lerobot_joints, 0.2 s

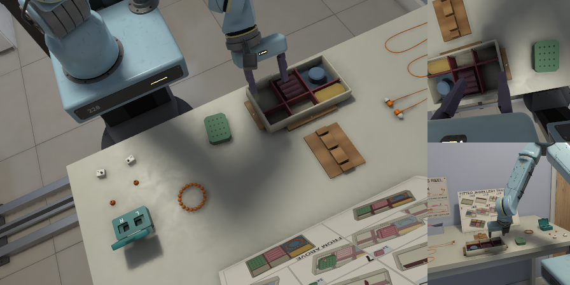R joints -21 38 44 129 104 -62 157, 384 311 856, 54 -4 -84, -6 -100 0, 59. Torso joints 464. Base. Camera 750 136 1419, -45 7 -89, 40 91 -13
{"j1.pos": -21.1, "j2.pos": 38.0, "j3.pos": 44.0, "j4.pos": 129.4, "j5.pos": 103.8, "j6.pos": -61.5, "j7.pos": 156.9, "grip.pos": 82, "t1.pos": 463.6, "forward.pos": 0.0, "left.pos": 0.0, "turn_left.pos": 0.0}

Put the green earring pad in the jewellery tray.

{"j1.pos": -15.8, "j2.pos": 35.0, "j3.pos": 43.4, "j4.pos": 136.3, "j5.pos": 99.1, "j6.pos": -58.9, "j7.pos": 161.1, "grip.pos": 82, "t1.pos": 464.1, "forward.pos": 0.0, "left.pos": 0.2, "turn_left.pos": 0.0}
